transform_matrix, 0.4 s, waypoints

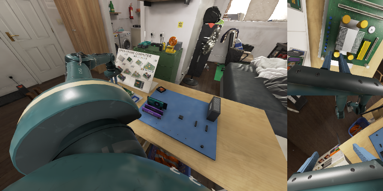R 328 -269 295, 1 1 -100, 0 100 1, 110. L 238 766 65, -1 -1 -100, -95 -31 1, 22. Base. Head 57 40. Camera 75 70 498, 42 64 -64, 84 -54 0
right matrix: -1.000 0.002 0.010 0.328 0.002 1.000 0.008 -0.269 -0.010 0.008 -1.000 0.295; gripper: 0.110
left matrix: 0.308 -0.951 -0.013 0.238 -0.951 -0.308 -0.006 0.766 0.002 0.014 -1.000 0.065; gripper: 0.022
base: 0.000 0.000 0.000
head: 0.997 0.698

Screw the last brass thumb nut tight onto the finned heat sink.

right matrix: -1.000 0.001 0.009 0.329 0.002 1.000 0.007 -0.268 -0.009 0.007 -1.000 0.295
left matrix: 0.308 -0.951 0.004 0.235 -0.951 -0.308 0.003 0.749 -0.002 -0.005 -1.000 0.064; gripper: 0.020
base: 0.000 0.000 -0.001
